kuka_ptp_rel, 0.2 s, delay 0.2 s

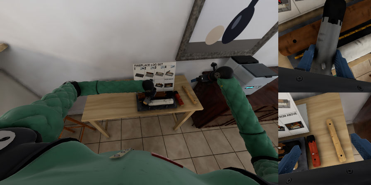R joints 16 42 -11 115 -137 82 10, 762 -387 1044, 54 15 -83, 27 -96 0, 110. L joints 53 33 -83 114 -140 79 59, 653 -5 900, 30 -12 -95, -37 -93 0, 41. Torso joints 853. Base. Head 9 52. Camera 137 9 1604, 60 10 -79, 16 -99 0

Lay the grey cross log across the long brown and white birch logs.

R: PTP_REL {A1 -0.04, A2 -0.01, A3 -0.01, A4 -0.02, A5 -0.02, A6 -0.06, A7 -0.02}
L: PTP_REL {A1 -0.31, A2 -0.14, A3 -0.28, A4 -0.51, A5 -0.43, A6 -0.51, A7 -0.02}
L: GRIP(30.6)
